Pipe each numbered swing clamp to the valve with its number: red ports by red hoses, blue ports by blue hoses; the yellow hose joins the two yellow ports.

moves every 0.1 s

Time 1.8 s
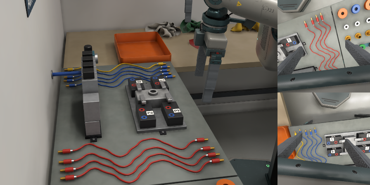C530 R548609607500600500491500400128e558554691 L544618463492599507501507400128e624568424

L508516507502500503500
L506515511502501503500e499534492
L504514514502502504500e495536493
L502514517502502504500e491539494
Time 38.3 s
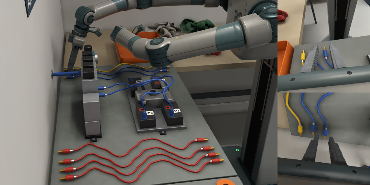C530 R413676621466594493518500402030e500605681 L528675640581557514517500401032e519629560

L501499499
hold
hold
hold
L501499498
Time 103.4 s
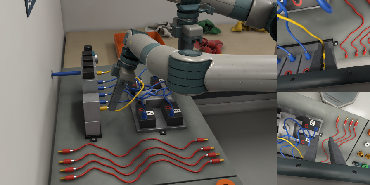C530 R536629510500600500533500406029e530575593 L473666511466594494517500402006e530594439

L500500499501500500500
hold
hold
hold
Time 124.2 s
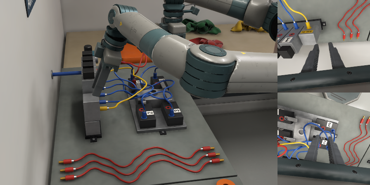C530 R529636531503600496526495404025e539580620 L462638488464593508516515402029e537581415

R540504437504502477503 L471546454492500499500
R540505438505502476500e474509428 L469548460493500499500
R539507439505502476500e479512430 L468549462493500499500
R538509440505502476500 L467550463493500500500
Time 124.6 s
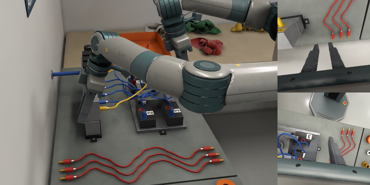C530 R542638510531595502522495403028e529582596 L451655474466594501516507402029e536590414

R536513443505502476500 L469551466493500500500e494528514
R533516446505502476500 L473551471494500500500e494528516
R529522452505502476503 L481546479e495526514
R525529458505502477500 L490537489e495522512
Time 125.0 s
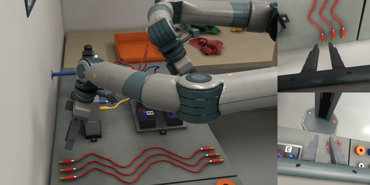C530 R552644492556582507519496402031e526592573 L442672464467594495516501401029e535599418

R519539468506502477500 L497523497499500501500
R512550479506502478500
R506558489506501479500
R502562495505501483500
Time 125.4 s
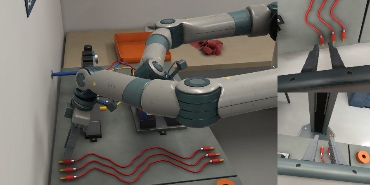C530 R556661484576564512516499401031e527610560 L442676463466594495516500401029e534602419

R501555497504501488500 L501499501
R501542499
R501526500
hold
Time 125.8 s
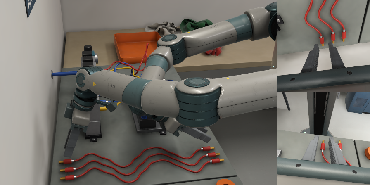C530 R556675484581557513516500401031e530624554 L442676463466594495516500401029e534602419

hold
hold
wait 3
L500499503
hold
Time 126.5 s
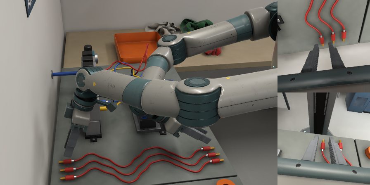C530 R556675483581558513516500401031e530624554 L442676463466594495516500401029e534602419

L500499503
hold
hold
R502506501500500500493 L501505501500500500495
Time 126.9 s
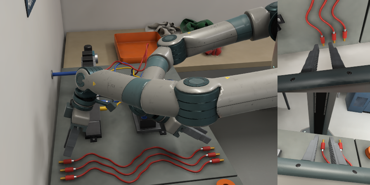C530 R556675484581558513516500401031e530624554 L441677464466594495516500401029e534602420

R503513501 L500513502
R504523500e504513495 L500523503
R504528500e504514492 L499529503
R503526500 L500525502
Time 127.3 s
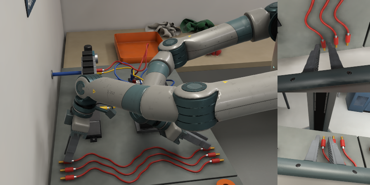C530 R557683483581557513516500401024e531628553 L441685465467594495516500401024e534606421

R502518501499499500500 L501518501
R501509501 L501508501
R502503501500500500500
L502500501
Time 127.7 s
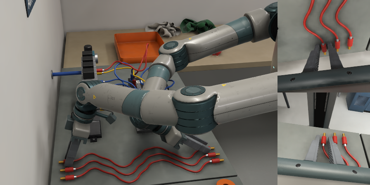C530 R557687483581557513516500401024e532630552 L441688465466594495516500401024e534609422

hold
hold
R501500501500500500476 L502500501500500500476
hold
hold
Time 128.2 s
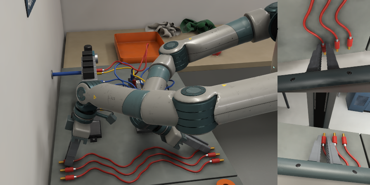C530 R557687483581557513516500401013e532630552 L441688464466594495516500401013e534609422

hold
hold
hold
R501492502
R501483502 L502498501
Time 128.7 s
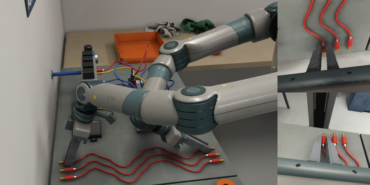C530 R557687483581557513516500401013e532630552 L441688464466594495516500401013e534609422

R500468505498499502500 L505493500
R498457510497499505500 L509485499
R496450521493498510500 L517472500
R494447531490498514500e487456551 L524460504e503476483
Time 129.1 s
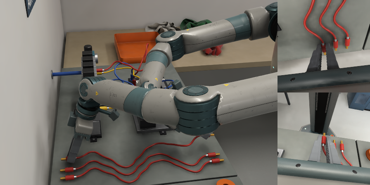C530 R556672487576564512518497402013e529622559 L444683464466594495516500401013e535607419

R492448540488497517500e490454562 L528454517e501472489
R491448543487497519500e494453564 L530452532e498471501
R490451544487496519500e500455564 L530455544e496474513
R489453545487496519500 L529456549
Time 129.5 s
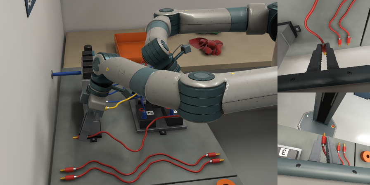C530 R552655501560580503523486404013e526606580 L453667475466594495516500401013e535597416

R489458547488496520500 L529457551
R488463549489495520500 L529457551
R488469551489495521500 L529457553
R487475553490495521500 L529457552e494476533
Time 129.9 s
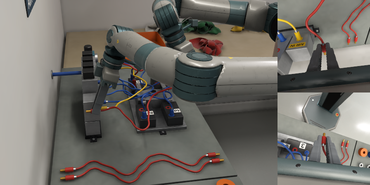C530 R548644515542591494531480407013e530594603 L462655490466594495516500401013e534589423

R486481556491495522500 L529459553e495474536
R486486558492495522500 L529460554
R485491560492494522500 L529464555
R485495561492494522500e547502572 L528471557
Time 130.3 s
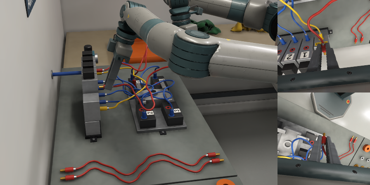C530 R542639537515598484544479412013e541591627 L472640510466594495516500401013e532580436

R484499563493494522500 L522491556500499500500
R485502564494495523500 L514514550
R485504565494495523500 L499534534
R484506565494495523500 L487542516e496524521
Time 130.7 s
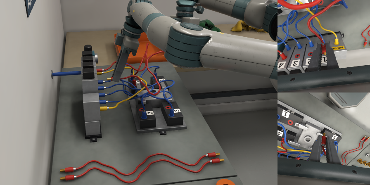C530 R537640560490596476554485417013e561594652 L475645526466594493517499401013e531581451

R484506565495495523500 L483535502e497521510
R484507564495495523500 L487523497
R483511562495495523500 L494511497
R481518557495495522500
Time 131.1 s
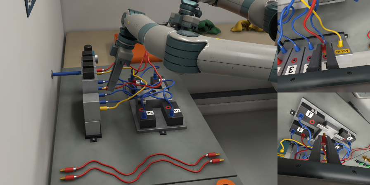C530 R530643581467589468562494422013e592600672 L471653526466594494517500401013e530586453

R477532539496496518500
R474545517498498512500
R474551496499499506500
R476550485e477517494
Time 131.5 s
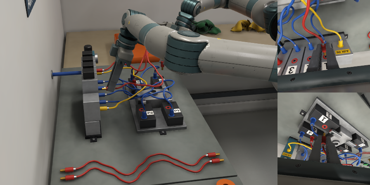C530 R521658588457583464565500424013e607604677 L471654526466594494517500401013e530587453

R483538485e476512493
R490525489
R496512495
hold
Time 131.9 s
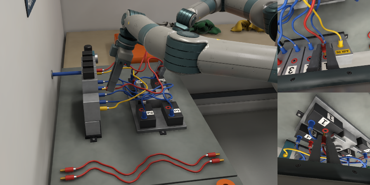C530 R518666585456582464564501424013e601607675 L471654526466594494517500401013e530587453

R501501497
hold
hold
hold
